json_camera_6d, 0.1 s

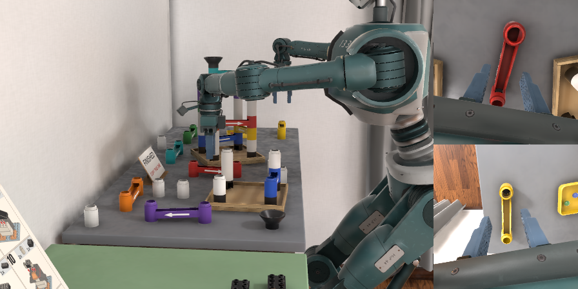R 255 -173 2302, 1 98 18, -100 3 -9, 45. L -18 25 1780, 1 98 22, 10 -22 97, 45. Base. Camera 486, -1 -98 -22
{"right": {"position": [0.255, -0.173, 2.302], "rotation": [0.096, 0.182, -0.979, -0.995, 0.031, -0.092], "gripper": 0.045}, "left": {"position": [-0.018, 0.025, 1.780], "rotation": [-0.995, -0.012, 0.102, 0.102, -0.222, 0.970], "gripper": 0.045}, "base": [0.000, 0.000, 0.000]}

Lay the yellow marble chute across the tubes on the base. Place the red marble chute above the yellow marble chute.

{"right": {"position": [0.258, -0.153, 2.350], "rotation": [-0.024, 0.209, -0.978, -1.000, 0.007, 0.026], "gripper": 0.045}, "left": {"position": [-0.018, 0.025, 1.780], "rotation": [-0.995, -0.011, 0.102, 0.102, -0.221, 0.970], "gripper": 0.045}, "base": [0.000, 0.000, 0.000]}
